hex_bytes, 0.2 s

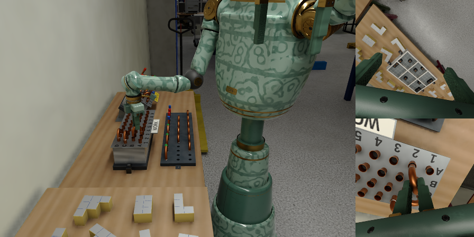R -197 556 1088, 0 100 0, 49 0 -87, 12. L 194 90 507, 0 100 0, 54 0 -84, 110. Base. Camera 727, -1 43 90, 100 2 0

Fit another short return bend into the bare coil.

7F67F983A7F37FA801FFF800800800800800800000800800800
